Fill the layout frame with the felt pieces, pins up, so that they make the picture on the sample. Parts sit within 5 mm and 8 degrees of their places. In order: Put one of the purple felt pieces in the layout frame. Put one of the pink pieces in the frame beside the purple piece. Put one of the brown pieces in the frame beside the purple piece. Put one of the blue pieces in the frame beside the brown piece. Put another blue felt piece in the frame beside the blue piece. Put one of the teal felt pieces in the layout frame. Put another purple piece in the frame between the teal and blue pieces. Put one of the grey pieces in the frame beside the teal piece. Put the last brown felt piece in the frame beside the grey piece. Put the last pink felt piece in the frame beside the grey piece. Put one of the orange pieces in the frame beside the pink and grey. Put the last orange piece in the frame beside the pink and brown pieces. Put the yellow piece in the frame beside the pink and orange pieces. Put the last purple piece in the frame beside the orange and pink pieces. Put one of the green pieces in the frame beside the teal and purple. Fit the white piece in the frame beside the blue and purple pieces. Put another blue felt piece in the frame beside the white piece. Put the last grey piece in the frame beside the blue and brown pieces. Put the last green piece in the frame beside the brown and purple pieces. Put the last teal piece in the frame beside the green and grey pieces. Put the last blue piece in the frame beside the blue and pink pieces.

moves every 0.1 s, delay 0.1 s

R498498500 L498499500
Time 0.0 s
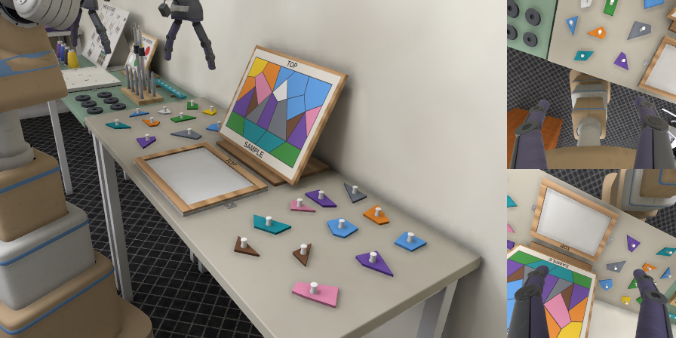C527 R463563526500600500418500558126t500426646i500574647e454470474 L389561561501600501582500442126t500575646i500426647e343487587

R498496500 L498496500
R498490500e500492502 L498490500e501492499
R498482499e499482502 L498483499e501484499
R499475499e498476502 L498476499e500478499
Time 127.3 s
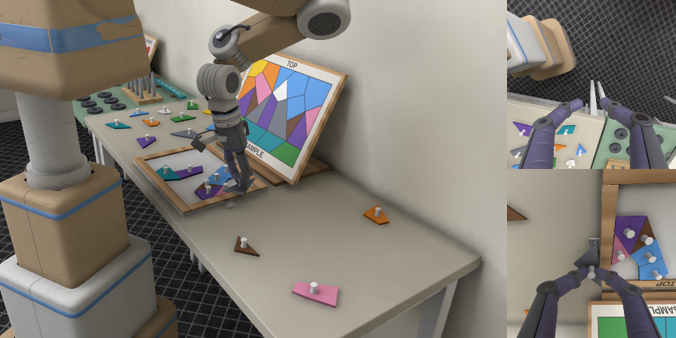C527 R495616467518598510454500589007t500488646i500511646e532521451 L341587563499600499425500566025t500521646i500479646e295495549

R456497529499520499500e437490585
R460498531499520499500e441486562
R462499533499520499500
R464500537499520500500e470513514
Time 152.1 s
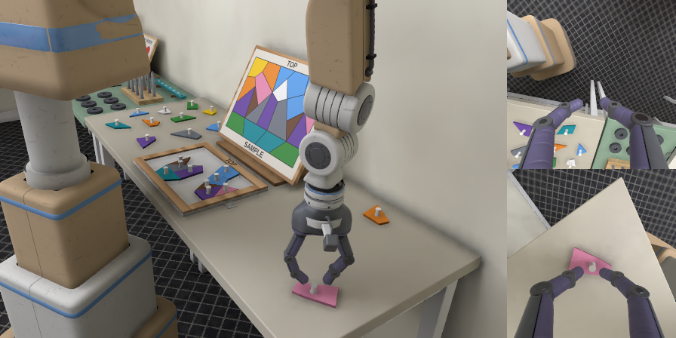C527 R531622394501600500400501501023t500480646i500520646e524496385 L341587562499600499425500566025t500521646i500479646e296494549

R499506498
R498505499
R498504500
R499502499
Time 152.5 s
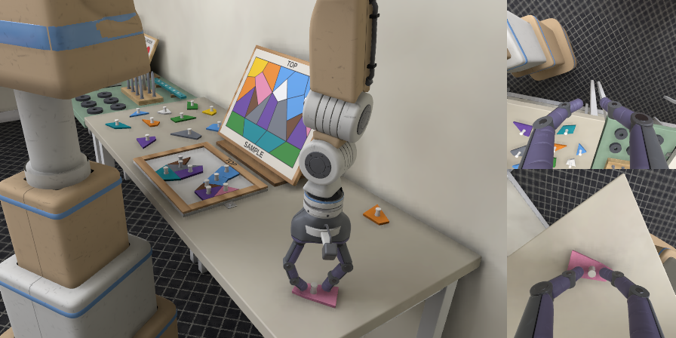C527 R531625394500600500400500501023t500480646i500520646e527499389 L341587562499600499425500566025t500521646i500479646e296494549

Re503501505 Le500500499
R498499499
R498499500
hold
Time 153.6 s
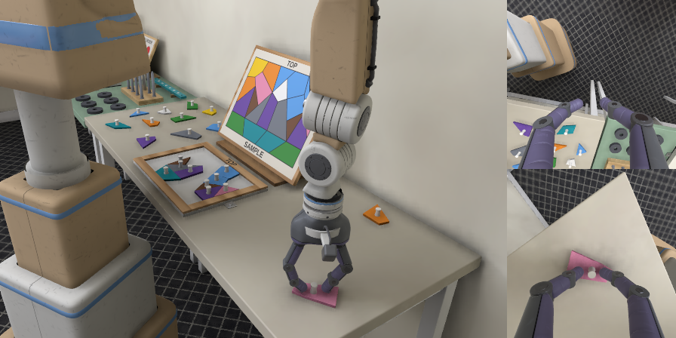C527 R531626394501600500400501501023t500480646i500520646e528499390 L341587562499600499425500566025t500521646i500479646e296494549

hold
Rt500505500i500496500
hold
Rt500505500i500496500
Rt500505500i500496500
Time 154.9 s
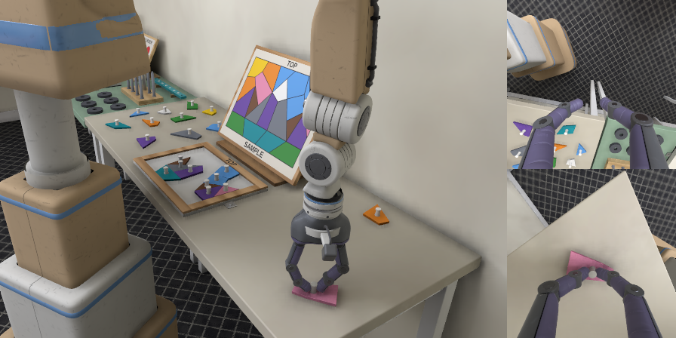C527 R531626394501600500400501501007t500489646i500513646e528499390 L341587562499600499425500566025t500521646i500479646e296494549

hold
R499492499
R499486499e495488492 Le500500499
R499480500500501499500
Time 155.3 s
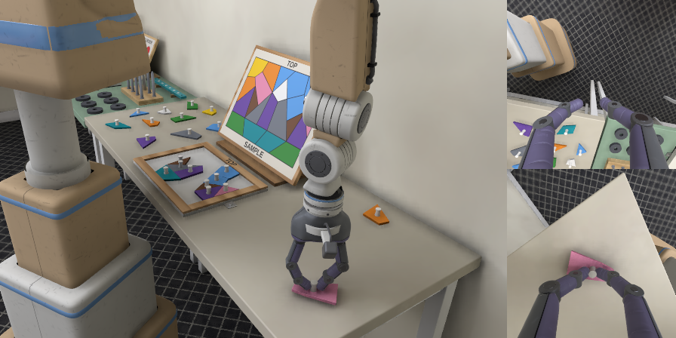C527 R531624394501600500400501501007t500490646i500513646e528498389 L341587562499600499425500566025t500521646i500479646e296494549

R497478505500502500500e493481492
R490481520500506500500
R482487533500510500500
R479492543500513500500
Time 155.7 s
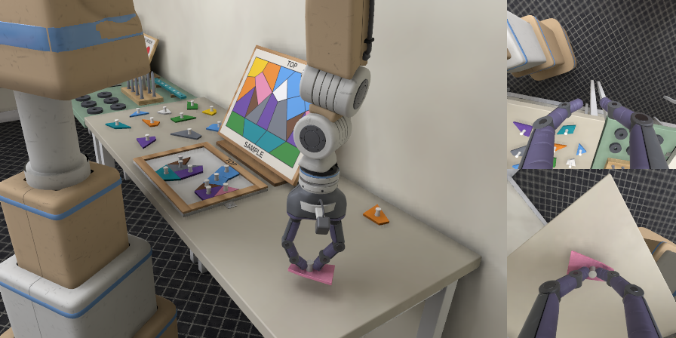C527 R528616399501600499400501508007t500490646i500513646e525492386 L341587562499600499425500566025t500521646i500479646e296494549

R477495546500515500500
R476496545500515500500
R475497545500514500500
R475498547500515501500
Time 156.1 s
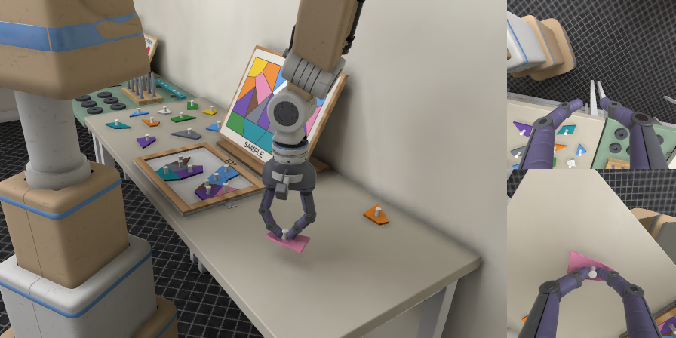C527 R519614419501600499404502529007t500490646i500513646e528495390 L341587562499600499425500566025t500521646i500479646e296494549

R475498547500515501500
R475498548500515500500
R475499547500515500500e515529552
R474499548500515500500
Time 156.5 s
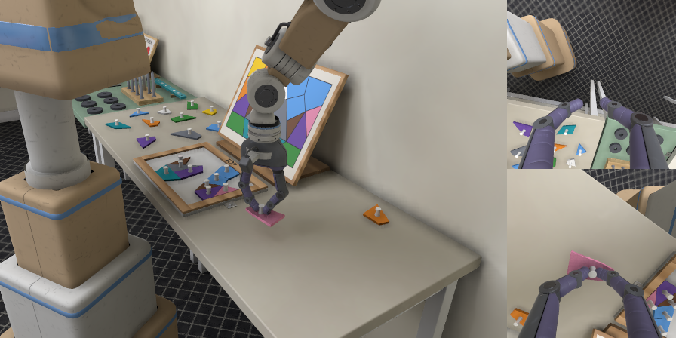C527 R508614439500600499413501548006t500490646i500513646e534506403 L341587562499600499425500566025t500521646i500479646e296494549

R476498546500515500500
R475498545500515500500
R476499545500515500500
R476499545500516500500
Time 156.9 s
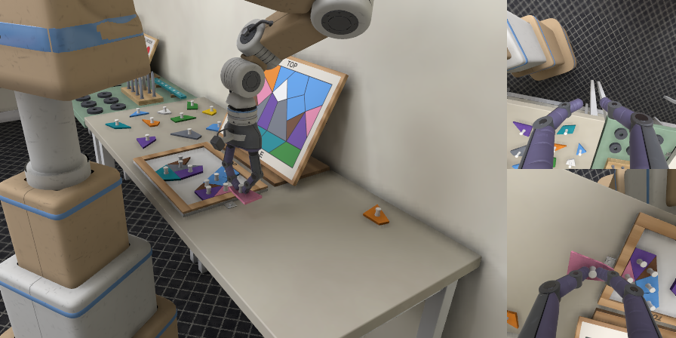C527 R498614459500600500425500566006t500490646i500513646e537517429 L341587562499600499425500566025t500521646i500479646e295495549

R476499544499515500500
R475499545500515500500
R474499548500515500500e477503553
R475500549500515500500e474495553
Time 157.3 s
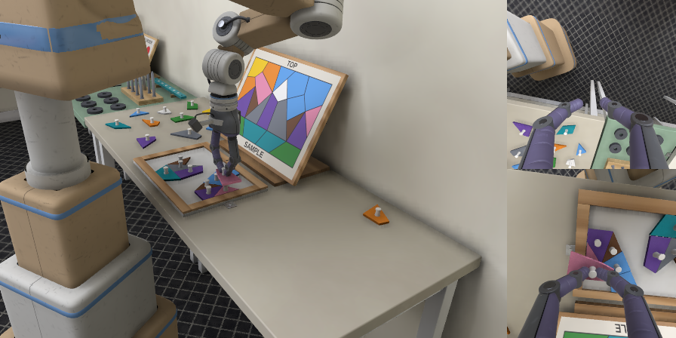C527 R487614479500600499441501581006t500490646i500512646e531522454 L341587563499600499425500566025t500521646i500479646e295495549

R475500551501515500500
R477500549501515500500
R478499548501515500500
R479499544501514500500
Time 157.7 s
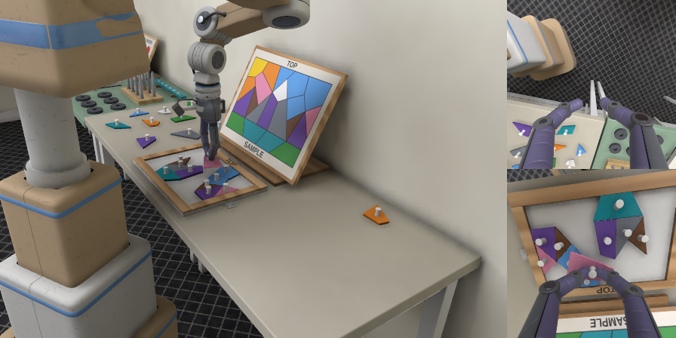C527 R477615501500600499461501592006t500490646i500512646e519522474 L340588563499600499425500566025t500521646i500479646e296494549

R480499538501512500500e470499527
R483500531501510500500
R487500523501508500500
R491502514501505500500
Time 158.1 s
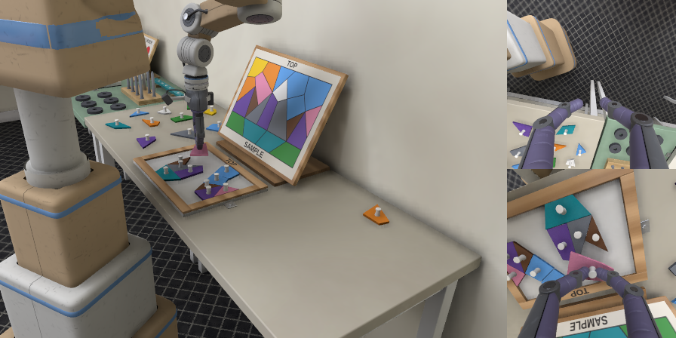C527 R468615517500600499478501598006t500490646i500512646e504522487 L340588563499600499425500566025t500521646i500479646e296494549

R494504507501503500500
R497505502
R500506500
R500505498
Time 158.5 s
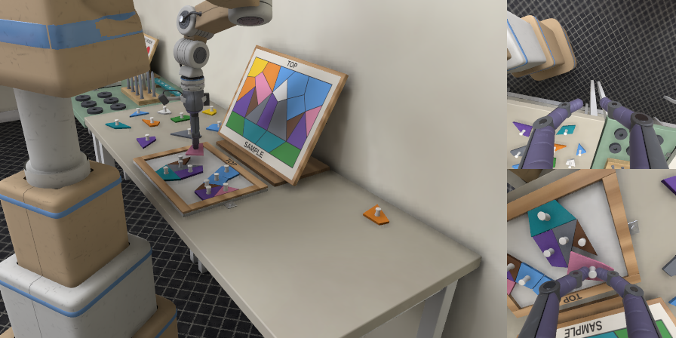C527 R466617520500600499481501598006t500490646i500512646e501523488 L340587562499600499425500567025t500521646i500479646e296494549

R500503497
hold
hold
hold
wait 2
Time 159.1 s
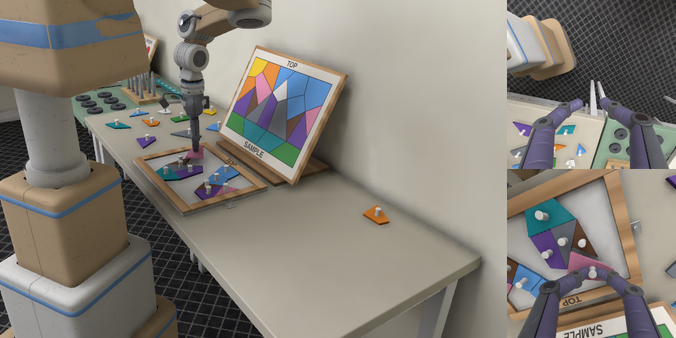C527 R466619519500600499481501598006t500490646i500512646e501525488 L340587563499600499425500566025t500521646i500479646e296494549

R501499498
R502499498
hold
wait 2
R500501498500501500500
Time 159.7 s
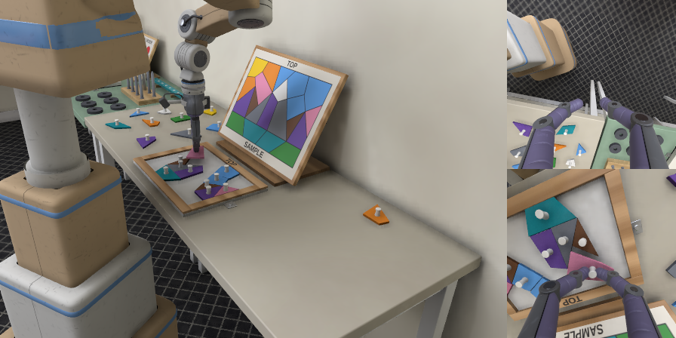C527 R467619519500600499481501598006t500490646i500512646e501525487 L340587563499600499425500566025t500521646i500479646e296494549

R500504497500502500500
R499505497500502500500
R499505497500502500500
R499505497
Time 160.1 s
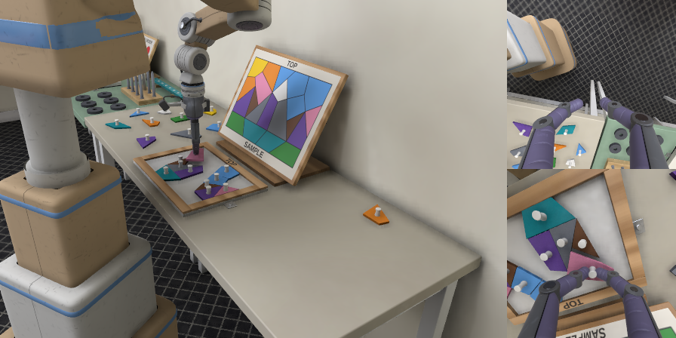C527 R466621519500600499483501599006t500490646i500512646e501526487 L340587563499600499425500566025t500521646i500479646e296494549

R500503498
R501501499
R501500499
R500500499
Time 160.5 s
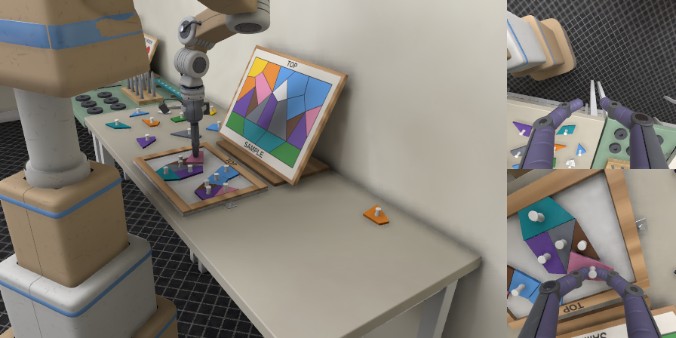C527 R466622519500600499484501599006t500490646i500512646e500527487 L340587563499600499425500566025t500521646i500479646e296494549

hold
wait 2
R501500498
R501501498
R500501498
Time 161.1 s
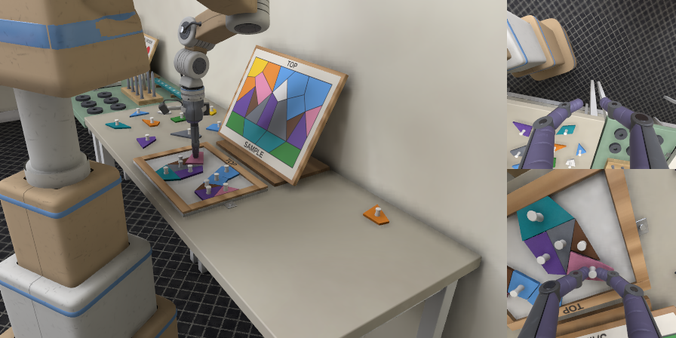C527 R466623519500600499484501599006t500490646i500512646e500527487 L340587563499600499425500566025t500521646i500479646e296494549

R499501498
R499501498
R500501498
hold
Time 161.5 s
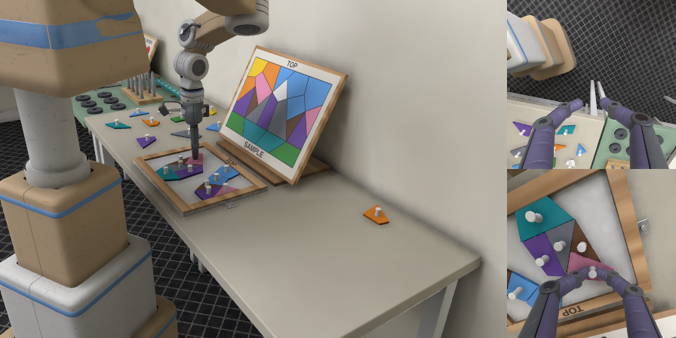C527 R466624518500600499484501599006t500490646i500512646e500528487 L340587563499600499425500566025t500521646i500479646e296494549

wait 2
Rt500502499i500498499
Rt500499500i500499500
Rt500498500i500502500
Rt500496500i500504500
Rt500491500i500508500
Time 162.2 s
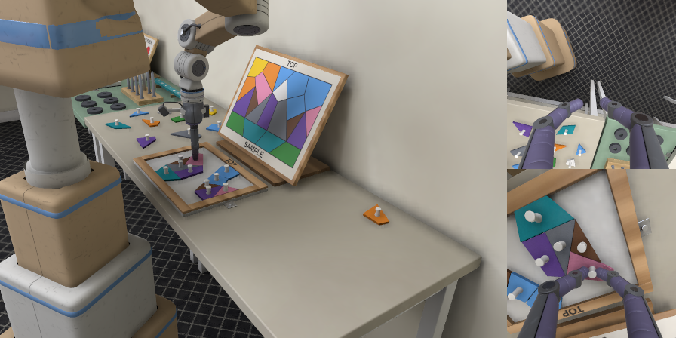C527 R466624518500600499484501599008t500488646i500513647e500528487 L340587563499600499425500566025t500521646i500479646e296494549

Ri500506500
Rt500495500i500503500
hold
hold
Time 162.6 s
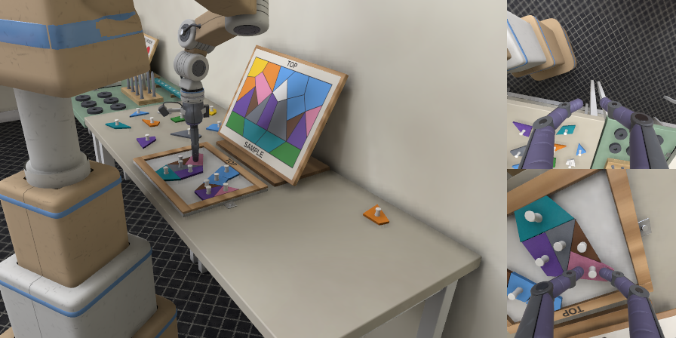C527 R466624518500600499484501599023t500480646i500520646e500528487 L340587563499600499425500566025t500521646i500479646e296494549

hold
R500492499
R500486498
R502480497
R506478493
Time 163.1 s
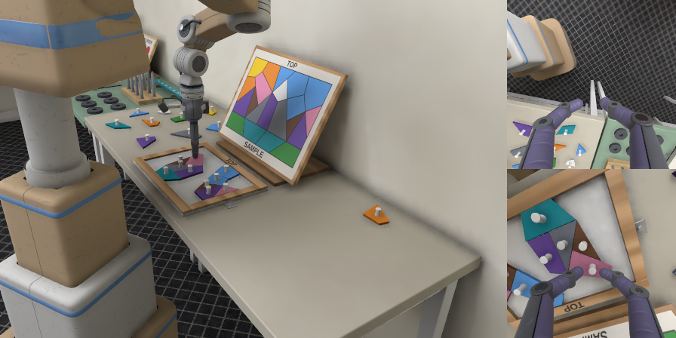C527 R466621518500600499484501599023t500480646i500520646e501527487 L340588563499600499425500566025t500521646i500479646e296494549

R515481483e522483494
R524486472e531481486
R532491464500499501500
R536493462
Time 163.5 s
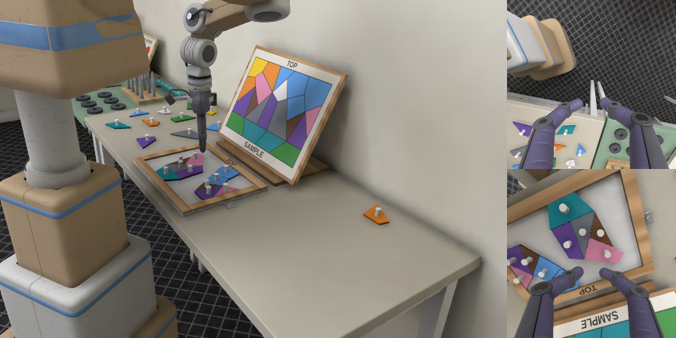C527 R473614510500600500483500599023t500480646i500520646e510521484 L340587563499600499425500566025t500521646i500479646e295494549

R539496462499499500500
R539497465499499500500e530491464
R540497466499499500500
R542497465500499500500
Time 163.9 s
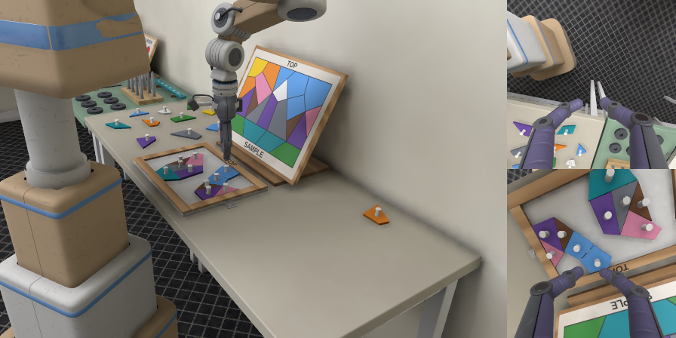C527 R490612495499600500482500598023t500480646i500520646e525517468 L341587562499600499425500566025t500521646i500479646e295494549

R544498466500499500500
R545498469500499500500
R548498472
R549498475500499500500
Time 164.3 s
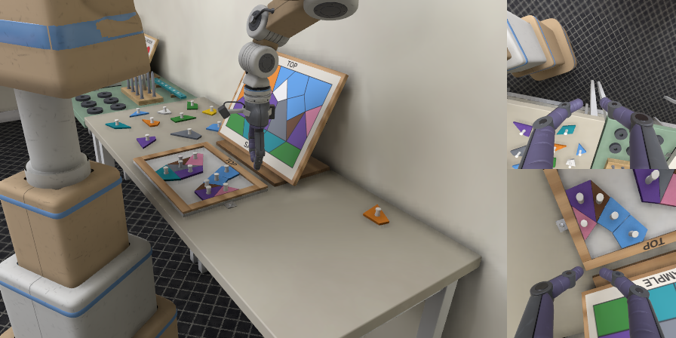C527 R509611482499600500480500598023t500480646i500520646e535513448 L341587562499600499425500566025t500521646i500479646e295494549

R548499474
R546500473500499500500
R547500473
R547499476500499499500
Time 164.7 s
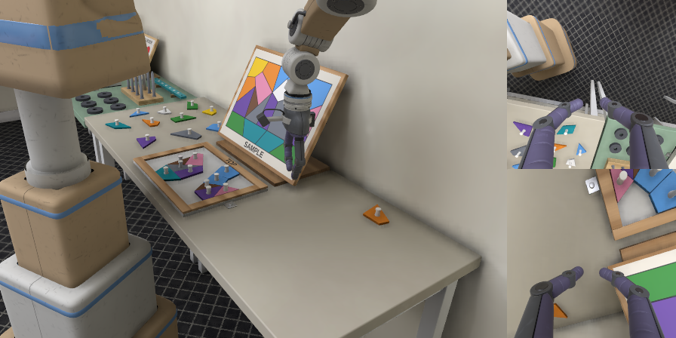C527 R530612471499600500479500598023t500480646i500520646e539509430 L341587562499600499425500566025t500521646i500479646e295494549

R548499478500498499500
R547499481
R547500482
R546502482500499499500
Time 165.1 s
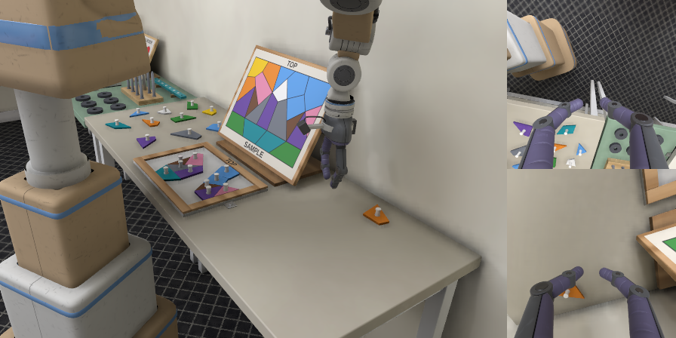C527 R550612463499600500477500597023t500480646i500520646e539507422 L341587562499600499425500566025t500521646i500479646e296494549

R544504483
R542504484500499499500e501504516
R534505487
R524506493
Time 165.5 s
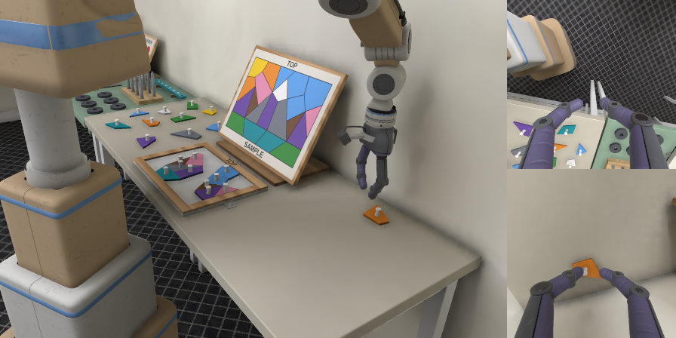C527 R569614456499600500476500597023t500480646i500520646e539509425 L341587562499600499425500566025t500521646i500479646e296494549

R511509497
R503511499
R499510499
R498508498
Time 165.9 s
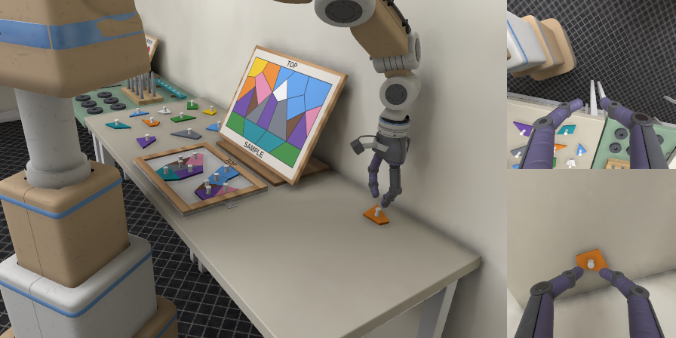C527 R574619455499600500476500597023t500480646i500520646e538513431 L341587562499600499425500566025t500521646i500479646e296494549

R499505499
R500503499
R500501499500500500500
hold
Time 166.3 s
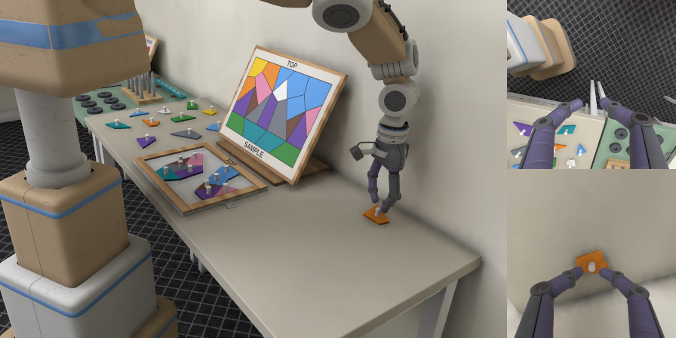C527 R574621455499600500476500597023t500480646i500520646e537515432 L341587562499600499425500566025t500521646i500479646e296494549

hold
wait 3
R498498500
R497498500
hold
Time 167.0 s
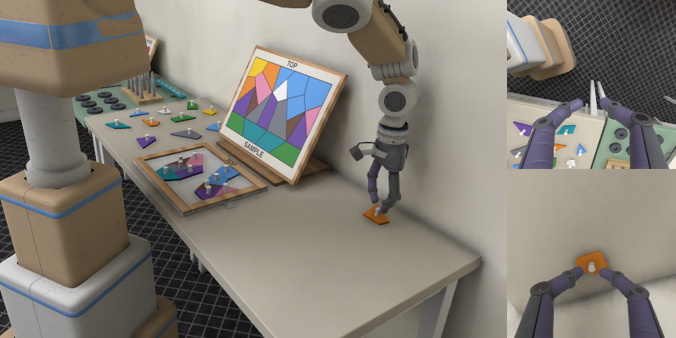C527 R574621455499600500476500597023t500480646i500520646e537515432 L341587562499600499425500566025t500521646i500479646e296494549

hold
hold
R499501499
R499504499
R499506499
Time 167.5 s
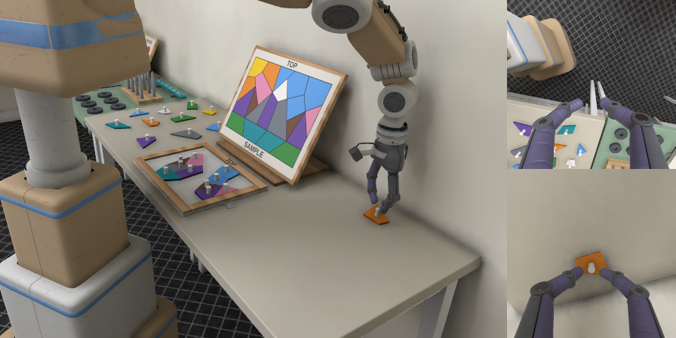C527 R574622455499600500476500597023t500480646i500520646e537515432 L341587562499600499425500566025t500521646i500479646e296494549

R500505499
R499504499
R498503499
R499501499
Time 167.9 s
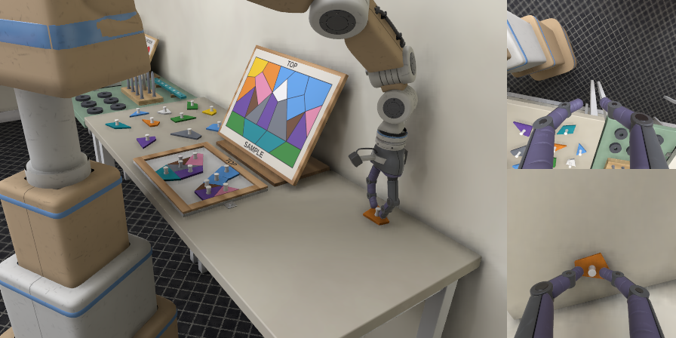C527 R574625455499600500476500597023t500480646i500520646e537517434 L341587562499600499425500566025t500521646i500479646e296494549

R499500498
hold
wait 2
R499498500
R499499501
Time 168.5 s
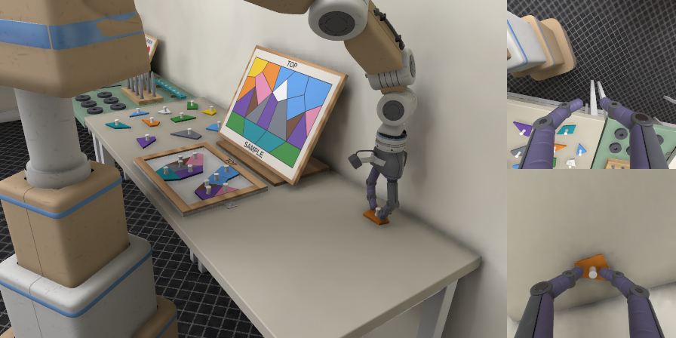C527 R574626454499600500476500597023t500480646i500520646e536518434 L341587562499600499425500566025t500521646i500479646e296494549

R499499501
R500499501
hold
hold
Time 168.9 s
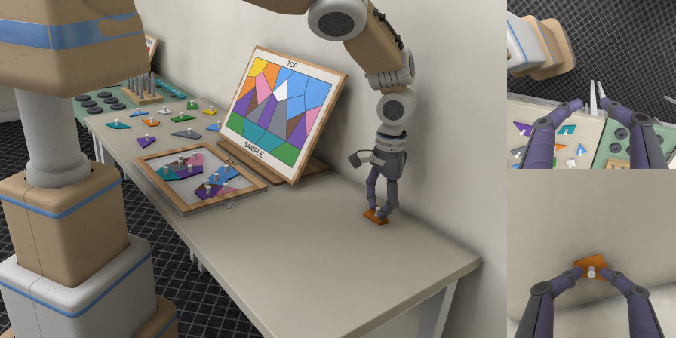C527 R574626455499600500476500597023t500480646i500520646e536519435 L341587562499600499425500566025t500521646i500479646e296494549

hold
Rt500506500i500495500
hold
Rt500506500i500495500
Rt500506500i500495500
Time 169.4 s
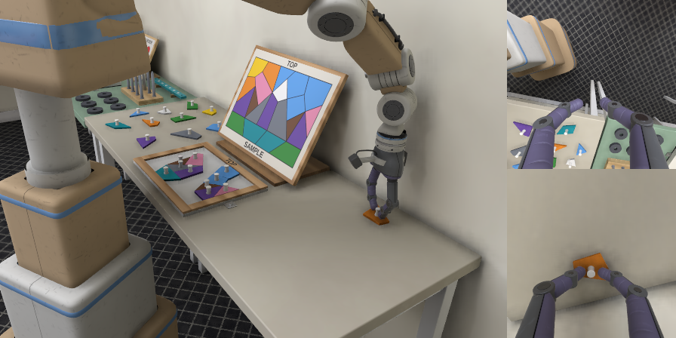C527 R574626455499600500476500597016t500484646i500516647e536519435 L341587562499600499425500566025t500521646i500479646e296494549

Rt500506500i500495500
Rt500506500i500495500
Rt500503498i500496498
Ri500494497
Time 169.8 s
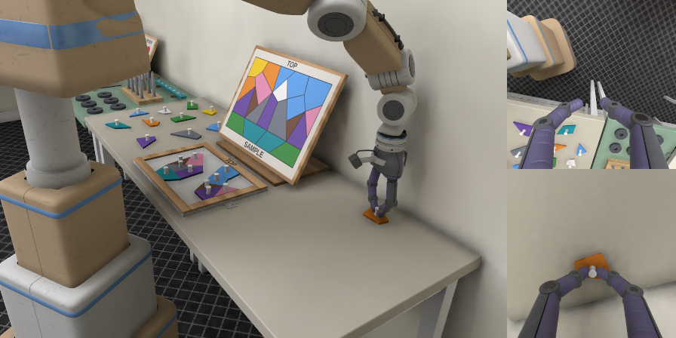C527 R574626455499600500476500597007t500489647i500513647e536519435 L341587562499600499425500566025t500521646i500479646e296494549

Rt500503498
Ri500496498
hold
hold
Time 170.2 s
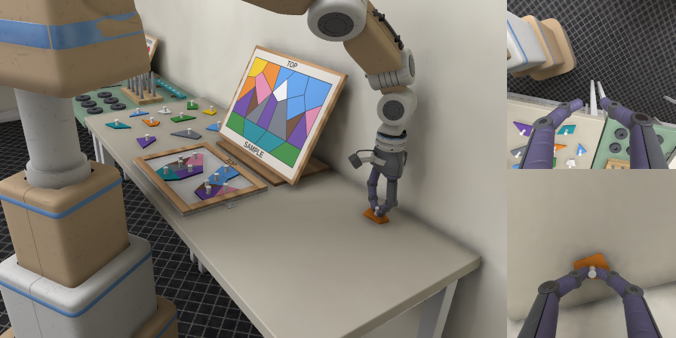C527 R574626455499600500476500597007t500489646i500512646e536519435 L341587562499600499425500566025t500521646i500479646e296494549

R498492499
R498485499
R497479499500498500500
R494478500500496500500
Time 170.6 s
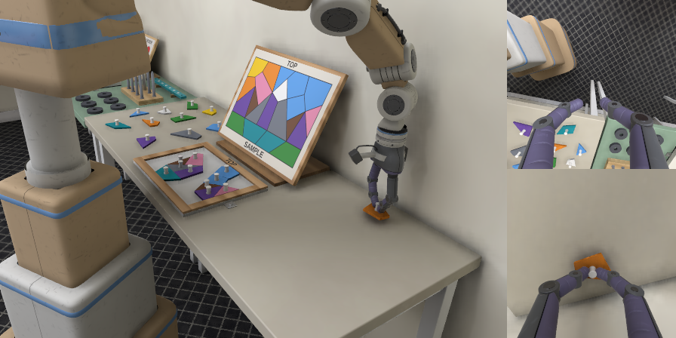C527 R574622455499600500475500597007t500490646i500513646e537516433 L341587562499600499425500566025t500521646i500479646e296494549

R485483502500490500500
R477490504500484500500
R473493505500481501500
R472494506500481501500
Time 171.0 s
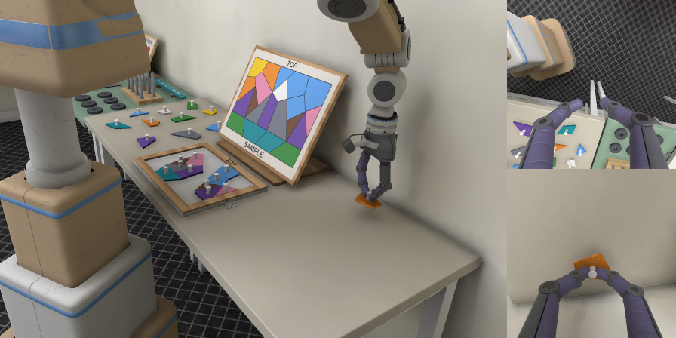C527 R567617456500600500459500591007t500490646i500513646e538510426 L341587562499600499425500566025t500521646i500479646e296494549

R471495507500480500500
R473496507500481500500
R474496507500481501500
R474497507500480501500
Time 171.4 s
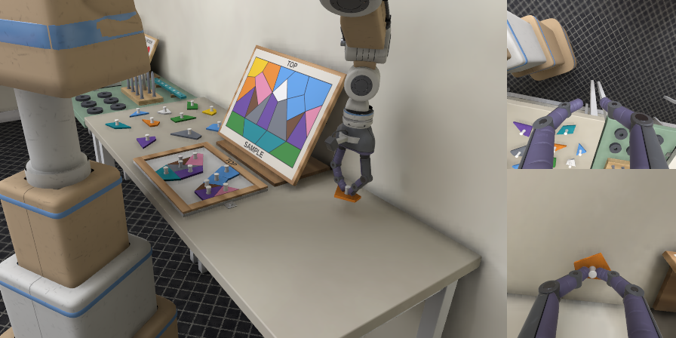C527 R556615459500600499435500576007t500490646i500513646e539508423 L341587562499600499425500566025t500521646i500479646e296494549

R475498507500481500500e501497504
R475498507500481500500
R475497508500480501500
R475498508500480501500
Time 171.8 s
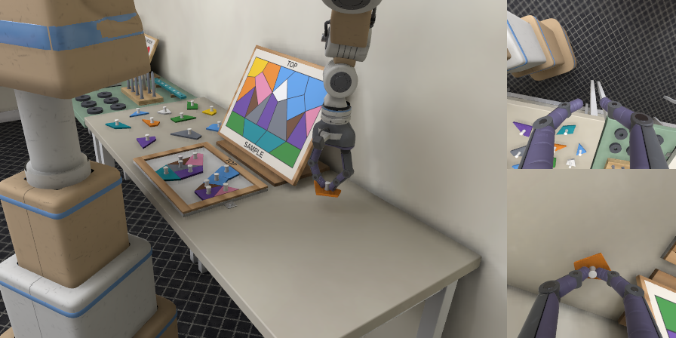C527 R545615463500600499416500554007t500490646i500513646e539507423 L341587562499600499425500566025t500521646i500479646e296494549

R476498509500481500500
R475497509500481500500
R475497511500481501500
R474498512500481501500
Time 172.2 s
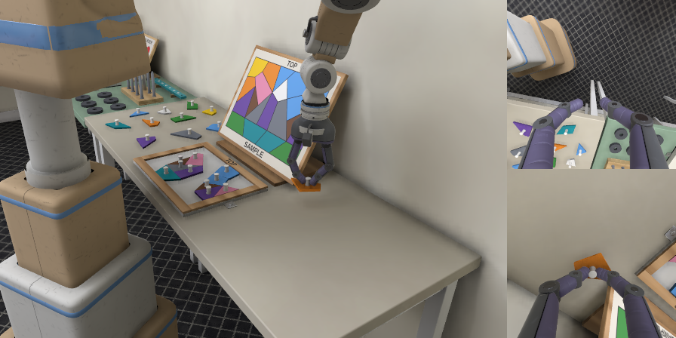C527 R534614467500600499404500528007t500490646i500513646e539507426 L341587562499600499425500566025t500521646i500479646e296494549

R475499512500481500500
R476499512500481500500
R477499512500481500500e499500522
R476499512500481500500
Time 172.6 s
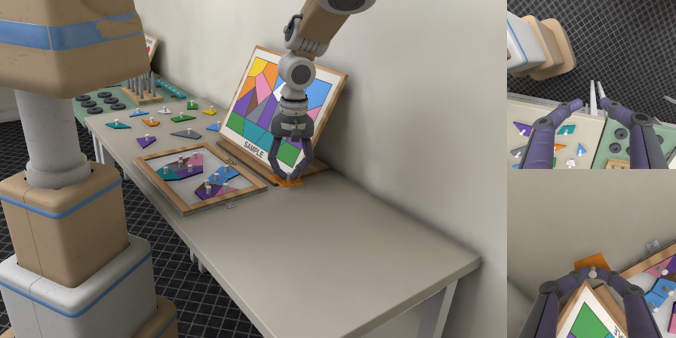C527 R524614472500600499400500500007t500490646i500513646e539508433 L341587562499600499425500566025t500521646i500479646e296494549

R476498514500480500500
R477498514500480501500
R477499514500481500500
R476499515500481500500
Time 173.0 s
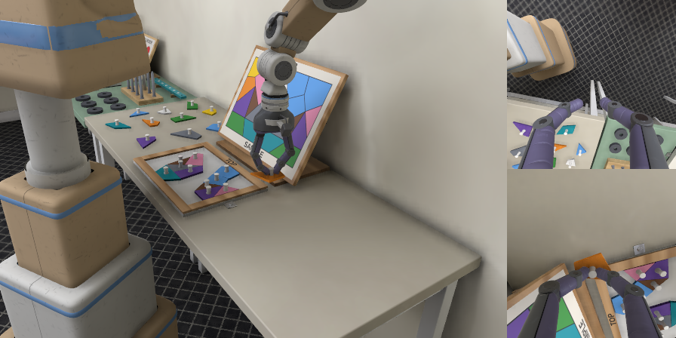C527 R514614478500600499404500471006t500490646i500513646e538509442 L341587562499600499425500566025t500521646i500479646e295494549

R478498515500481500500
R479498516500480500500
R479498516501480500500
R478498516501480500500
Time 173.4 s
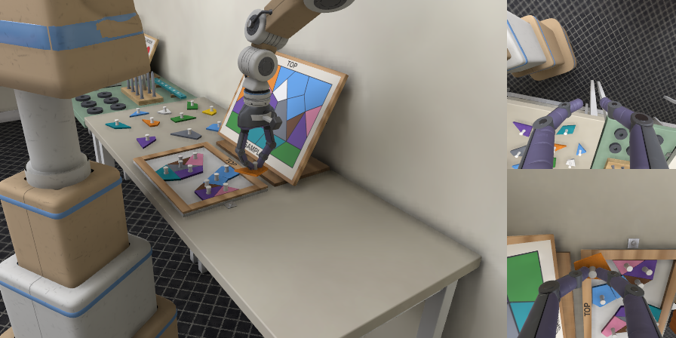C527 R505614485501600499417500445006t500490646i500513646e534510453 L341587562499600499425500566025t500521646i500479646e295494549

R478498515500481500500
R479499516500481500500e487499528
R480500517500481501500
R481500518500481500500
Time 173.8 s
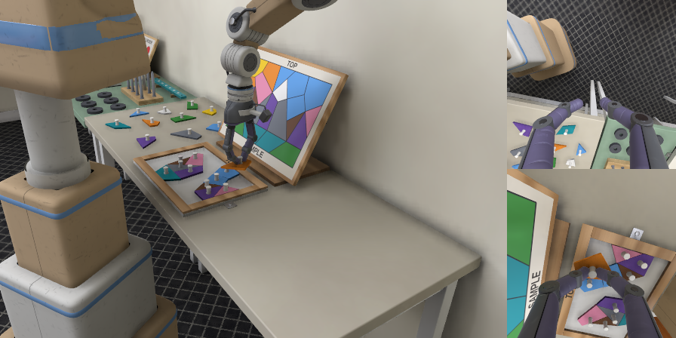C527 R495614492501600499436500423006t500490646i500513646e530511464 L341587562499600499425500566025t500521646i500479646e295494549

R482500518500481500500
R482500519500481500500
R482500519501481500500
R483500519501481500500
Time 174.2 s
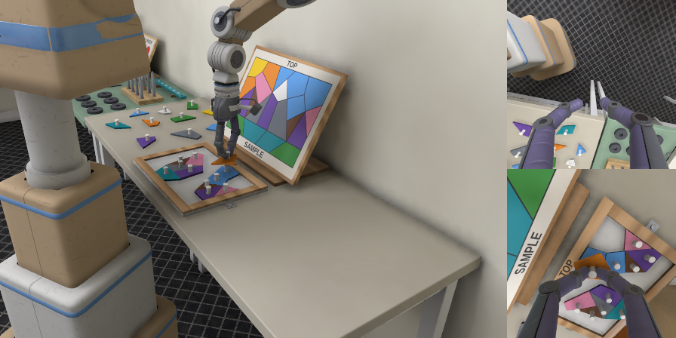C527 R487614501501600499460500408006t500490646i500513646e523511474 L340587563499600499425500566025t500521646i500479646e295494549

R484499519500481500500
R485498520500480500500
R487499521501481500500
R488499521501481500500
